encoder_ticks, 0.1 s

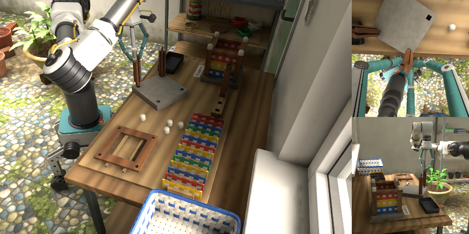R joints 8 85 34 135 -70 114 16, 291 -326 956, 2 2 -100, -85 -53 -3, 15, tips 0 -24 200, 7 5 199, -7 5 199. Torso joints 214. Base. Camera 247 -1252 1481, 17 73 -67, 98 -19 5
2140,3020,2438,3586,1255,3342,2232,15,0,-24,200,7,5,199,-7,5,199,214,0,0,2048

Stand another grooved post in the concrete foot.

2135,3008,2433,3591,1243,3342,2230,0,0,-10,196,2,-5,196,-1,-5,196,214,0,0,2048
